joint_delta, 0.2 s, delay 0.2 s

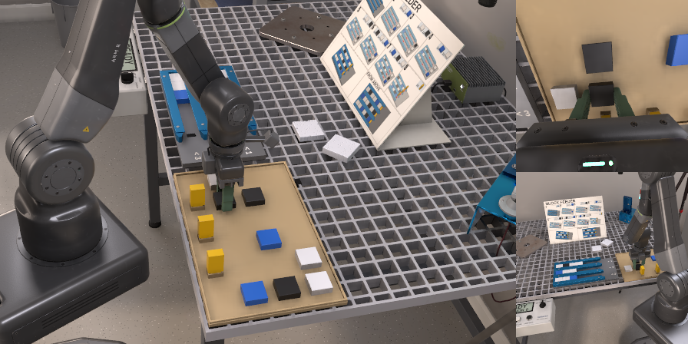R joints 6 33 120 0 27 20, 366 -100 884, 0 0 -100, -45 -90 0, 39. Torso joints 482. Camera -274 -863 1771, 53 56 -63, 76 -65 6

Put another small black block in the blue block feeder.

R469465481500554531490
